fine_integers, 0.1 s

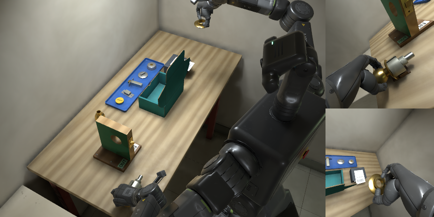R 552 -377 1191, 0 0 -100, 87 -49 0, 22, tips 17 21 107, 17 71 108, 7 45 63, -10 43 56, -22 41 51. L 320 337 840, 14 5 -99, -95 -26 -15, 42, tips 15 -16 124, 24 -72 125, 6 -75 125, -10 -42 56, -22 -42 51. Base. Camera -145 623 1939, 46 -49 -74, -73 -68 0
55150,-37681,119087,27065,15931,-61,2169,1667,2142,10682,1675,7097,10766,651,4526,6273,-1023,4279,5616,-2189,4149,5080,31974,33732,84048,-23948,18292,-1304,4185,1520,-1641,12399,2392,-7168,12520,639,-7486,12466,-1043,-4209,5610,-2202,-4157,5130,0,0,0

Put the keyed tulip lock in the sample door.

55158,-37668,119110,27066,15930,-66,702,1734,2507,10494,1771,6509,10572,654,4488,6294,-1058,4226,5595,-2135,4110,5108,32121,33707,84100,-22059,16979,-3595,2703,1667,-3900,11907,2241,-5917,12215,602,-6413,12169,-1067,-4234,5580,-2139,-4074,5190,-10,-2,1
